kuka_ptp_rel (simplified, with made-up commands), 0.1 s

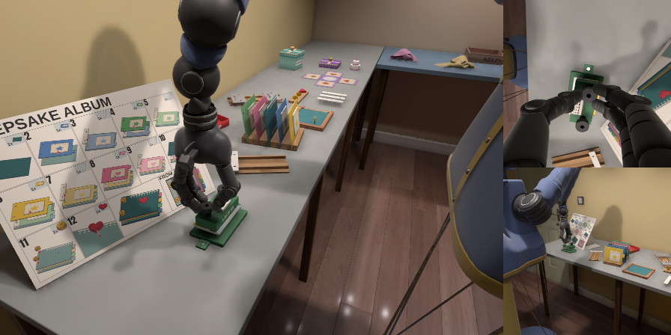R joints 127 -5 -136 114 -33 17 -165, 604 118 92, 0 -1 -100, 99 13 0, 15, tips 0 -19 175, 15 19 177, -15 19 177. Torso joints 661. Base. Camera 303 552 509, 36 -77 -54, -90 -43 1

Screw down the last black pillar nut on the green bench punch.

PTP_REL {A1 -0.57, A2 0.59, A3 0.71, A4 -0.05, A5 -1.09, A6 -0.17, A7 5.64}
GRIP(0.7)
